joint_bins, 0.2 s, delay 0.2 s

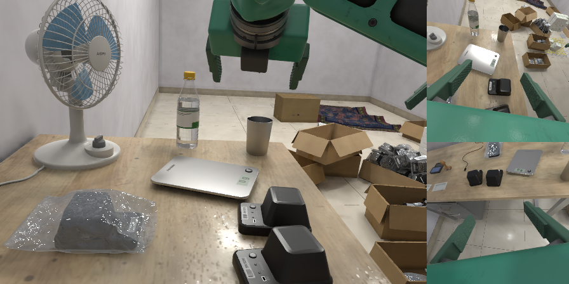R joints -4 -21 81 35 99 -130 135, 419 -20 951, -23 75 -62, 96 28 -2, 104. L joints 63 -54 28 138 87 -110 152, 279 372 1015, 80 -15 -58, -20 -98 -2, 104. Torso joints 320. Base. Camera -252 463 1085, 95 -6 -32, -5 -100 6

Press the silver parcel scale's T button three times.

128 124 130 130 128 128 128 255 131 126 128 129 130 125 127 255 128 155 129 114
